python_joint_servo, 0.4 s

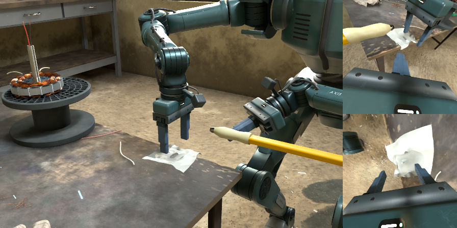R joints 76 56 -87 107 80 -84 -39, 435 -255 28, -1 0 -100, 100 1 -1, 78. L joints 63 9 -107 118 -7 -75 87, 360 -137 46, 70 -56 -45, -63 -77 -2, 0. Torso joints 124. Camera 1075 221 432, -74 -56 -38, -60 80 -2
right.servo_j([1.322, 0.974, -1.525, 1.860, 1.394, -1.465, -0.689])
right.gripper.move(0.078)
left.servo_j([1.103, 0.154, -1.868, 2.056, -0.123, -1.310, 1.511])
left.gripper.move(0.000)
torso.move(0.124)

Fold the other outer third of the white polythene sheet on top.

right.servo_j([1.329, 0.930, -1.577, 1.920, 1.322, -1.414, -0.570])
right.gripper.move(0.082)
left.servo_j([1.105, 0.154, -1.865, 2.059, -0.119, -1.312, 1.509])
torso.move(0.123)
